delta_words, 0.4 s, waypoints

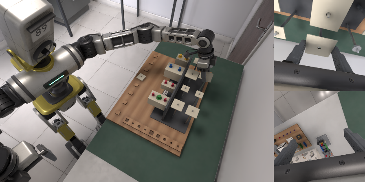R -278 506 66, 0 100 0, 67 0 74, 110. L 352 674 549, 29 94 -16, 47 0 88, 61. Base. Camera 877, 0 83 55, 100 0 0

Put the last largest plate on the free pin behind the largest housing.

R right 1 down 1 away 1 tipaway 0 L right 4 down 6 near 2 tipaway 0 close 7 B499500500
